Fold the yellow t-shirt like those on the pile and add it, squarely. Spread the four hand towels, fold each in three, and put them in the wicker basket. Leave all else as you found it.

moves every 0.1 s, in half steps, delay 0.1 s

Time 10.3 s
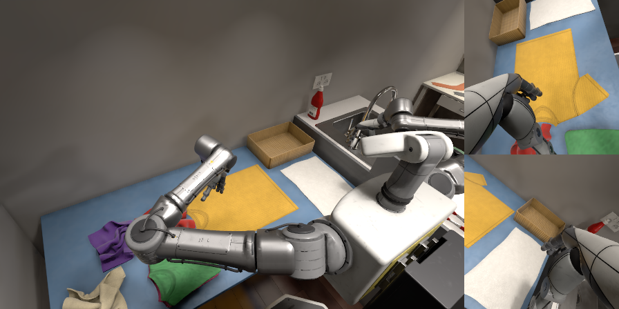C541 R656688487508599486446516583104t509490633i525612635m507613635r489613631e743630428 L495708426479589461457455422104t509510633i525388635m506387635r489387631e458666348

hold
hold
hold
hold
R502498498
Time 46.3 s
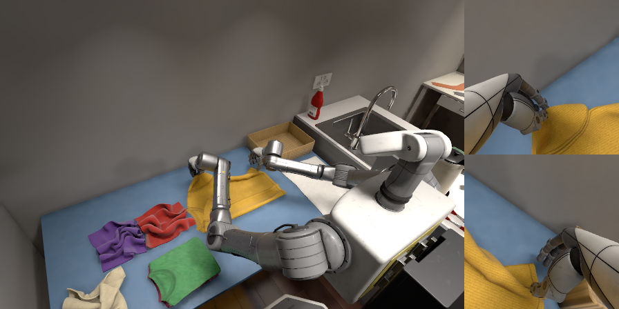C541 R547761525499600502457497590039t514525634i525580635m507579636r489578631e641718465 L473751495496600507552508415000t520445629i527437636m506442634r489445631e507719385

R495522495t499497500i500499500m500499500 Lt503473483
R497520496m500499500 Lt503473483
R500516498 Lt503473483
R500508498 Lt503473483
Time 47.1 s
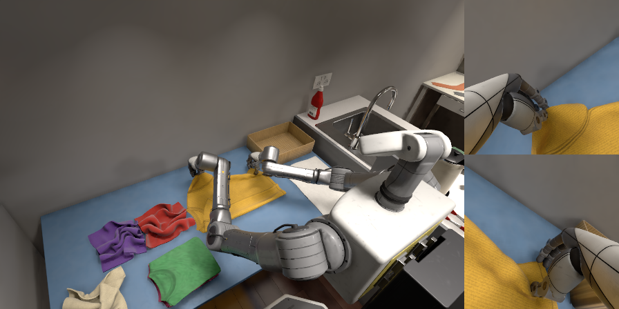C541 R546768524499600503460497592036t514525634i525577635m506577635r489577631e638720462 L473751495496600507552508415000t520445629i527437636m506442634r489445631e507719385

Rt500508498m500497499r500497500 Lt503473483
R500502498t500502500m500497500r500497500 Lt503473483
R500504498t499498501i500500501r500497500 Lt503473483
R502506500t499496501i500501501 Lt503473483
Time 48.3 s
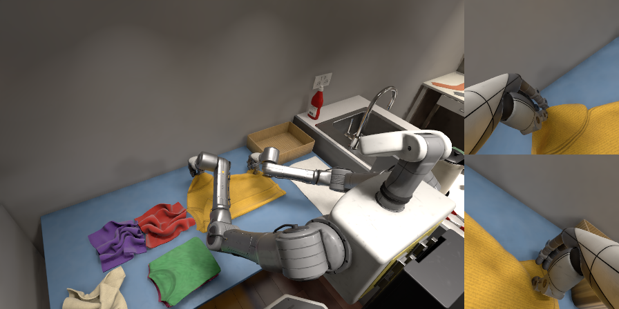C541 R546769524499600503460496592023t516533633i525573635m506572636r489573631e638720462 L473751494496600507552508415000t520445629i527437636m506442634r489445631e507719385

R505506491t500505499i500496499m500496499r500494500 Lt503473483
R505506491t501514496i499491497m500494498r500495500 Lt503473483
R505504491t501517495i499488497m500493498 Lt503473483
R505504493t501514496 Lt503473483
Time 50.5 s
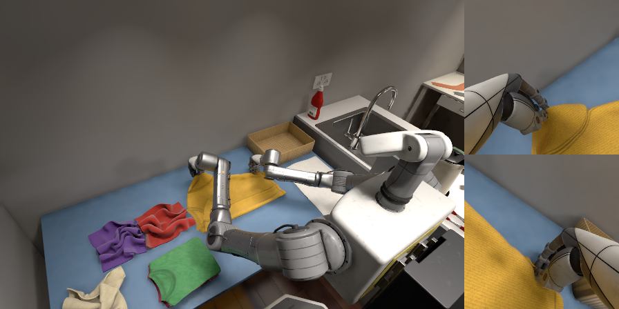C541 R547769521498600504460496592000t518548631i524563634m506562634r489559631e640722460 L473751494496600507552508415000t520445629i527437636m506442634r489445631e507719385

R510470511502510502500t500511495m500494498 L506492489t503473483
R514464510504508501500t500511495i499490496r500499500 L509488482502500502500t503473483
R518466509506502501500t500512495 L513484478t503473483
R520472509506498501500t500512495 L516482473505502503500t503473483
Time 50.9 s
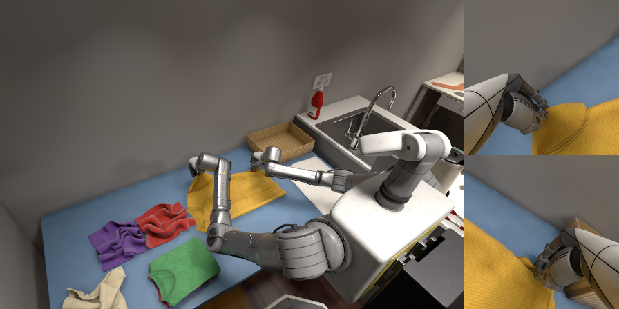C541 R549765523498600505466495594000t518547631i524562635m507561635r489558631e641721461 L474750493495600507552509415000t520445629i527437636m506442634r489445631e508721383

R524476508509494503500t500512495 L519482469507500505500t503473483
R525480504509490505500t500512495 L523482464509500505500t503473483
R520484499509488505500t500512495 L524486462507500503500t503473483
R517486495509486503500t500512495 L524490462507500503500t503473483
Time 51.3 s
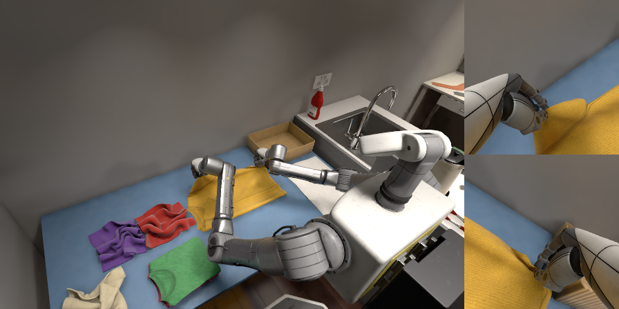C541 R553760525496599510462489592000t518547631i524562634m507561635r489558631e647721462 L478746487492599512552514416000t520445629i527437636m506442634r489445631e509726376

R517490489507482503500t500512495 L522494462507500505500t503473483
R516490485507478505500t500512495 L522496462507500505500t503473483e506522463
R517492481507478505500t500512495 L522496462507500503500t503473483
R517494479507478505500t500512495 L522498462507500503500t503473483
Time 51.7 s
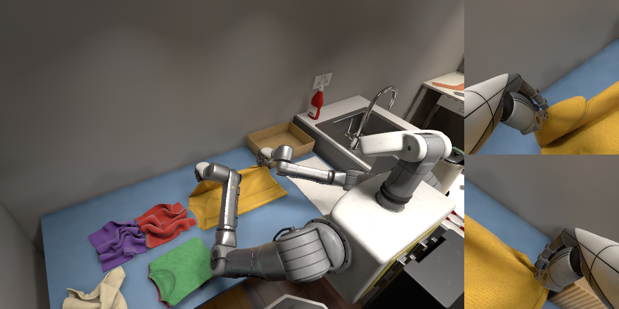C541 R556757524491598515451482585000t518547631i524562634m507561635r489558631e656722462 L483745479489598517551521417000t520445629i527437636m506442634r489445631e511731367

R515498479505476505500t500512495e545490503 L522502462507500503500t503473483
R513500480505478505500t500512495e541488506 L521504464507500505500t503473483
R513502480505478505500t500512495e539492502 L521508464507500505500t503473483
R513506480505478505500t500512495 L521514464507500503500t503473483
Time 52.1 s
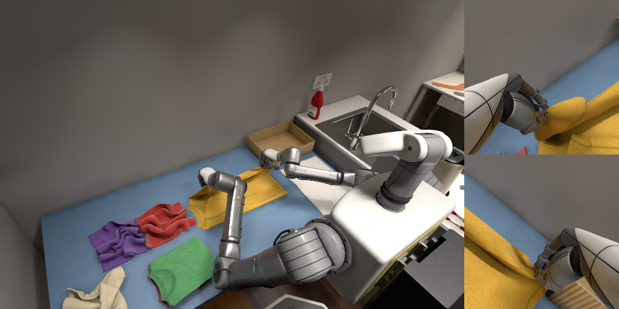C541 R559757520485597518438477575000t518547631i524562634m507561635r489558631e666720462 L487745472486596523551526418000t520445629i527437636m506442635r489445631e514736359

R513506482505478505500t500512495 L521518464507500503500t503473483
R513506482503478506500t500512495 L521522466507500503500t503473483
R513508482503480504500t500512495 L519524467505500503500t503473483
R511510482503480504500t500512495 L517524469505500503500t503473483
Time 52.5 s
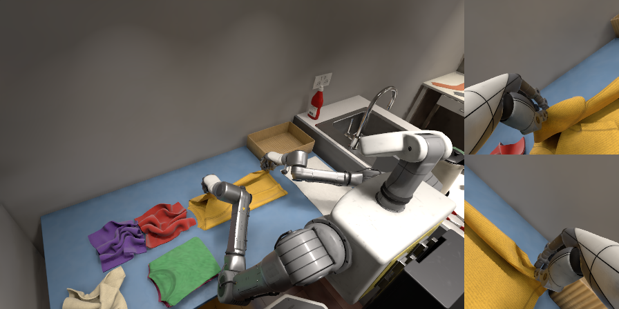C541 R561758516479596518428472564000t518547631i524562634m507561635r489558631e674719461 L491749465484595527550532419000t520445629i527437636m506442635r489445631e519741349

R510510484501482504500t500512495 L516526471505500503500t503473483
R510510486501484504500t500512495 L516528473t503473483
R510510486501484504500t500512495 L514528475502500502500t503473483
R510512486503486504500t500512495 L513530478504500501500t503473483
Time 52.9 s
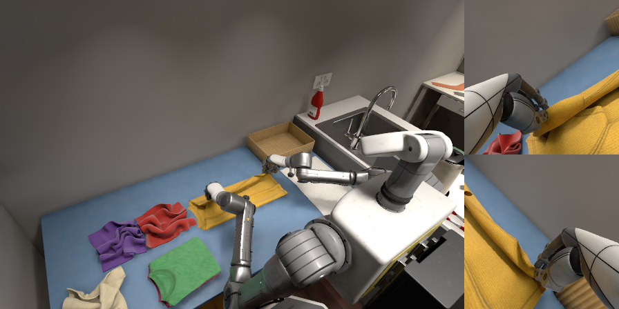C541 R564761513474595517420469552000t518547631i524562634m507561635r489558631e681716462 L495755459481594530549535420000t520445629i527437636m506442635r489445631e525744340

R508514489503486504500t500512495 L513534478t503473483
R506514489500488502500t500512495 L511534480t503473483
R505512493500490502500t500512495 L508530485t503473483
R503508493t500512495 L506522489502500502500t503473483
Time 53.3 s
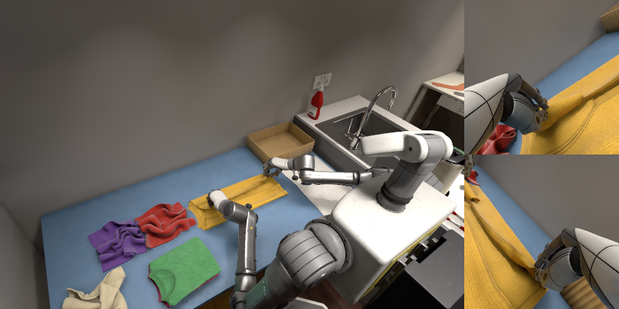C541 R565764511471594515417467545000t518547631i524562634m507561635r489558631e683715462 L498761455481593531549537421000t520445629i527437636m506442635r489445631e529746335

R501504496500496500500t500512495 L503510493t503473483e499500492
Rt500512495 Lt503473483e491498497
Rt500512495 Lt503473483
Rt500512495 Lt503473483
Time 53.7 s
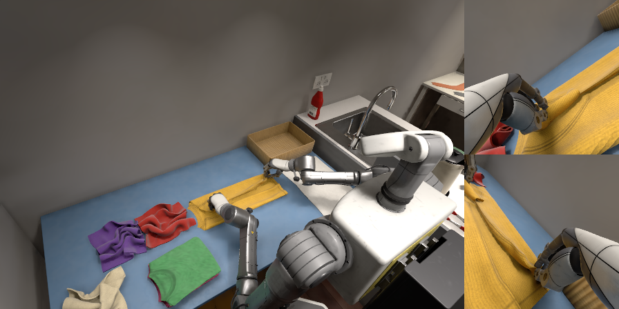C541 R565765510470594514416466542000t518547631i524562634m507561635r489558631e684714462 L498764454480593532548538421000t520445629i527437636m506442635r489445631e530746333

Rt500512495 Lt503473483
Rt500511495 Lt503474484i493526488m500511494
Rt500511496i500491497 L500498498498500498500t501484492i494520492m500508496r500498500
R500496498497502496500t500510496 L500496498t498502501i496509497m501501499r500494500
R500496498497504494500t499504498i500495498m500498499r500503500 L500496498495500497500t497518505i498499499m501493501r500491500
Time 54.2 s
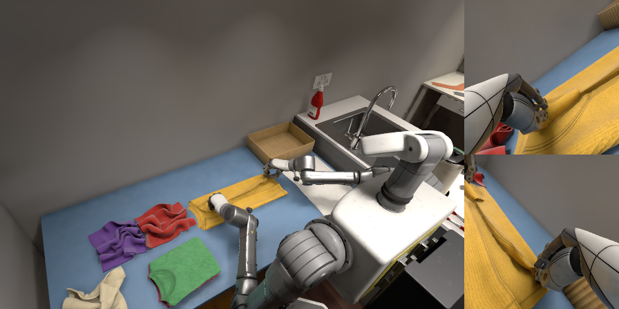C541 R566765510470594514415467542000t518547632i524562634m507561635r489558631e684714462 L498764454481593531549537421000t520445629i526436636m506442635r489445631e529746333

R501496496497504492500t499495501i499500500m500501500r500506500 L501496496493500495500t497516505i499503499m501497500r500494500
R503498495497504492500t498487503i500507501m500507501r500510500 L501496494493500495500t496520505i499500499m501494500r500494500
R503496495497506492500t498489503i500504502m500504501r500506500 L503496493491500495500t499508501i500499500m500498500r500498500
R505496493497508492500t498489502i501506501m500506501r500506500 L503496493491500495500t499505500i500495500m500495500r500495500
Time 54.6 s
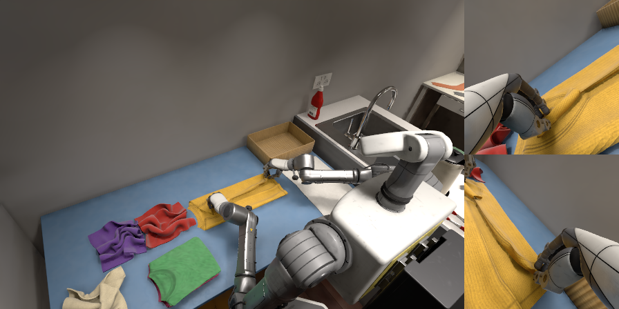C541 R566765510476596512415473546012t516537634i524566635m507566635r489566631e683713464 L499764453484595526550531419014t516465635i525436635m507435635r489435631e527745335

R505496493496508490500t499497500i500501500m500501500r500501500 L503496493491500495500t500499499i500498500m500499500r500499500
R505496493494508491500t499496500i500504500m500504500r500504500 L505496491491500493500t500502500i500496500m500496500r500496500
R505496491494510491500t500501500i500501500m500500499r500500501 L504498489489500494500t500501500i500498500m500498500
R508498489494512491500t500497500i500503500m500503500r500503500 L506498487489500494500t499505500i500495500m500495500r500494500
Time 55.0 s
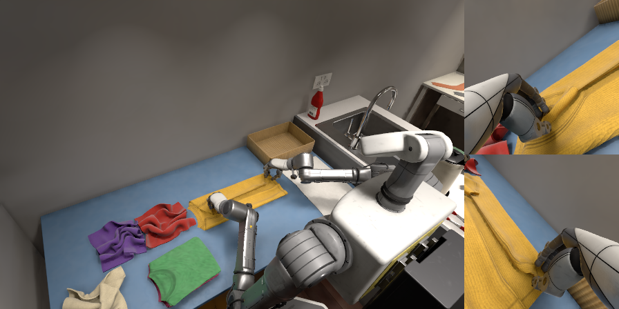C541 R567765509482598510417479552020t516533634i525569636m507569635r489569631e682713465 L500764452488597520551524417017t516466634i525433635m507433635r489433631e526745336

R510498484494514489500t500499500i500501500m500501500r500501500 L509500482487500492500t500502500i500498500m500499500r500498500
R515500477492516489500t499495500i500504500m500505500r500505499 L514500473484500490500t499504500i500496500m500496500r500496500
R518502471492518489500t500499500i500501500m500501500r500501500 L521502466484500490500t500502500i500498500m500498500r500499500
R523502466492518489500t499496500i500504500m500504500r500504500 L524502462486500490500t499505500i500495500m500495500r500495500
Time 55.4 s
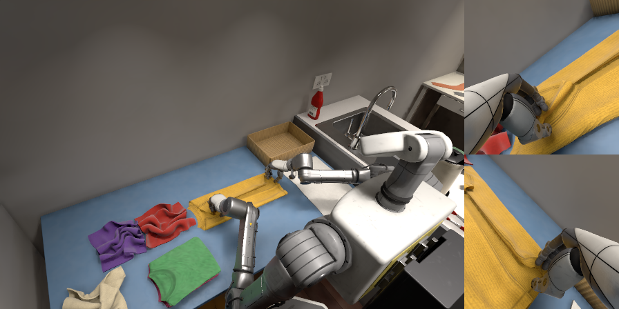C541 R570765505490599507422488561025t515530635i525571636m507572635r489572631e681714464 L502764447493599511552513416025t515470634i525429635m507429635r489428631e525744337

R526498461492516489500t500499500i500501500m500501500r500501500 L526500461487502492500t500502500i500499500m500499500r500499500
R528490461493510491500t499496500i500504500m500504500r500504500e514492500 L528492461489504494500t499504500i500496500m500496500r500496500
R533480462493504493500t500499500i500501500m500501500r500501500 L531478465491510495500t500501500i500499500m500499500r500499500
R539462465495500495500t499496500i500504500m500504500r500504500 L534460472493520497500t499505500i500495500m500495500r500495500
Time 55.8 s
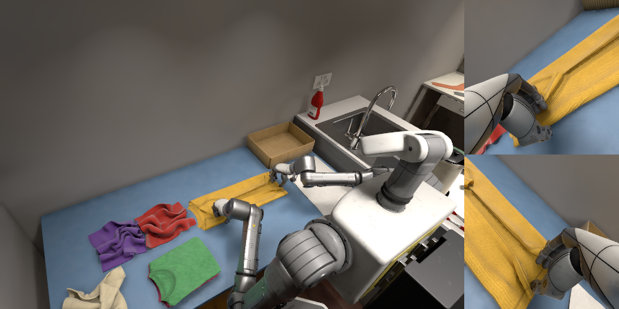C541 R577764496498600502428497569032t515527635i525575636m507575635r489575631e685714462 L509763438499600502549502413033t515474634i525425635m507425635r489424631e526745334

R543450467497500494500t499494500i500506500m500506500r500506500 L533448481496528499500t500501500i500499500m500499500r500498500
R542446473 L527444492496530499500t499504500i500496500m500496500r500496500
R543450479498498498500 L518448501493530497500t500501500i500499500m500499500r500499500
R546454485 L513454508493528497500t499505500i500495500m500495500r500496500
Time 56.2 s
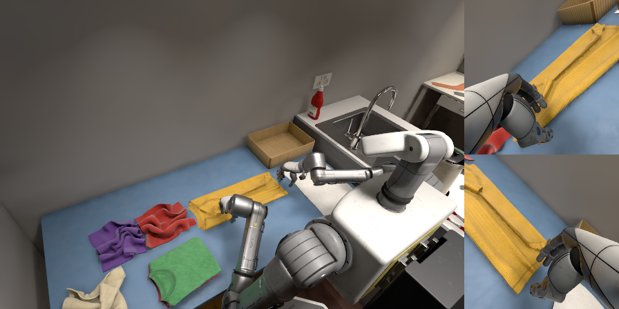C541 R585755491500600501428499569042t514522635i525580636m507580635r489581631e691710463 L515753436500600499533499406039t514477634i525422635m507422635r489421631e522743334

R551454488 L512454510493528497500t500501500i500499500m500499500r500499500
R553454490 L512454510494530499500t499504500i500496500m500496500r500496500
R555456491 L514454510494532499500t500501500i500499500m500499500r500499500
R558456497 L514458510493532497500t499504500i500496500m500496500r500496500
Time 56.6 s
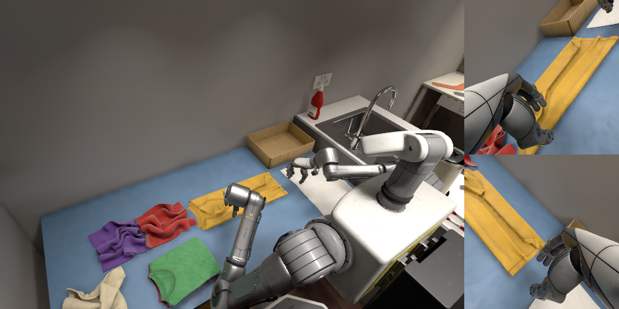C541 R596745489499600500427500569043t514521635i525581636m507581635r489581631e702702462 L518744438500600494512494401045t514480634i525418635m507418635r489418631e513739342

R561458499 L512458510493530497500t500501500i500499500m500499500r500499500
R563458504 L512458510494532499500t499503500i500497500m500497500r500497500
R566460508e561420488 L512460510494534501500t500501500i500499500m500499500r500499500e458468541
R569460511 L512460510494534501500t500503500i500498500m500498500r500498500e445456539
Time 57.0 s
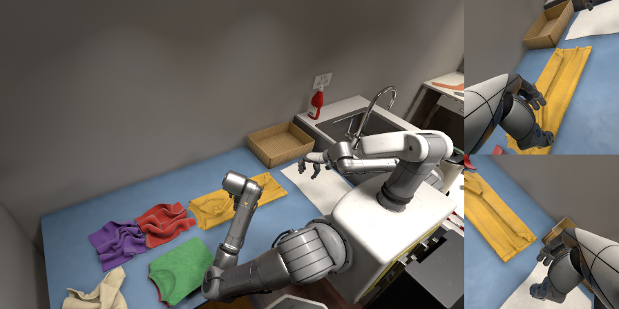C541 R609737490500600500427500569043t514521635i525581636m507581635r489581631e715690460 L520736441499599490489489401051t513482634i525416635m507416635r489415631e506734350

R571460515 L512462510494534499500e437446536
R574460519 L510464511494534499500i500498500m500498500r500498500e435438535
R572462521 L508466513494534501500e441438536
R558470519 L506472511496528501500e461452533
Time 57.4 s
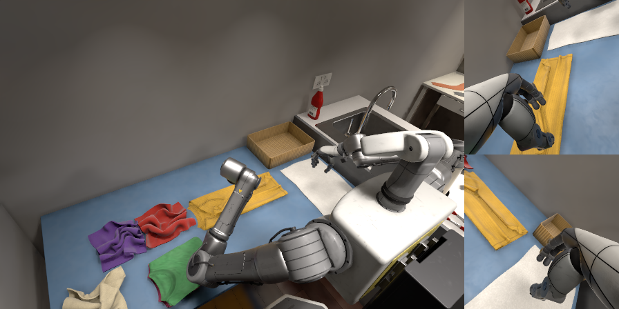C541 R625729494500600500427500569043t514521635i525581636m507581635r489581631e728669455 L523728443494599486464485408055t513484634i525414635m507414635r489413631e493723358

R541478516 L503480508496520501500
R521488507 L500490502498510498500
hold
R499498496
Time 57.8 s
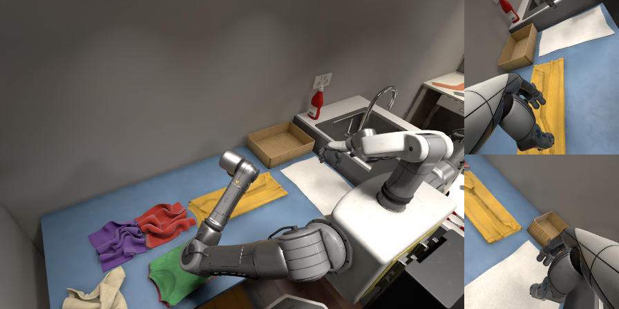C541 R632725497500600500427500569043t514521635i525581636m507581635r489581631e732653451 L523725445492598484453482414055t513485634i525414635m507413635r489413631e488716363

hold
hold
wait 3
R478500499500502500500t500502500i500498500m500498500r500498500 L492504501502496500500t500498500i500502500m500502500r500502500
R450502502500504500500t501505500 L483512505506490499500t500494499i500503500r500505500
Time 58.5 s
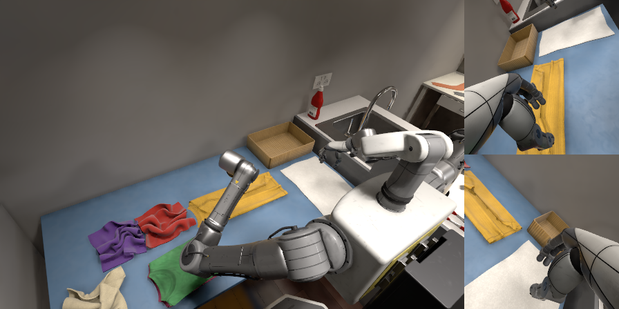C541 R632725497500600500427500569043t514521635i525581636m507581635r489581631e732656452 L523725445492598484453482413055t513485634i525414635m507413635r489413631e488717362

R420506507502506500500i500495500m500495500r500495500 L473520510508482497500t501480497i499510499m499505499r500506500
R400508508502506500500t501505499i500498500m500499500r500494500 L468522515510478496500t500498500i500502500m500502500r500502500
R392510509502506500500t501511498i500494499m500497500r500494500 L466526517510476496500t500500501i500503500m500505500r500503500
R396514508502506500500t500503500i500497500m500498500r500499500 L466528517512476498500t500502502i501503501m500505501r500505500
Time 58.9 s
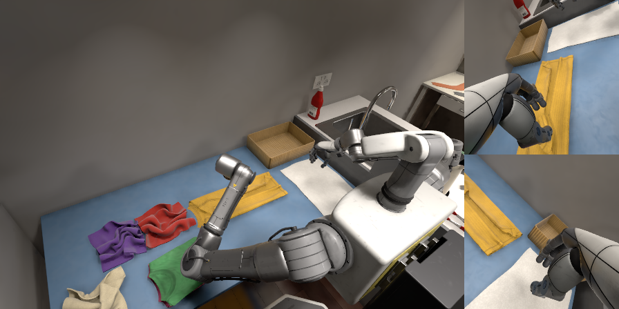C541 R617727498500600500430500571035t514526634i525577636m507577635r489577631e722673460 L519729448496599488463487408037t515472633i524420635m506417635r489418631e489719359

R402516509502506500500t500502501i500495500m500495500r500497500 L468528517510476498500t500498500i500508500m500508500r500509500
R408520508500506500500t500500501i500496500m500495500r500495500 L470526517510476498500t501495500i500511500m500510500r500506500
R413522512500508500500t501503500i500495500m500495500r500495500 L472528517510476498500t501495500i500506500m500507500r500505500
R419524513502508500500t501505500i500495500m500495500r500495500 L472530517508476501500t501494500i500505500m500505500r500505500
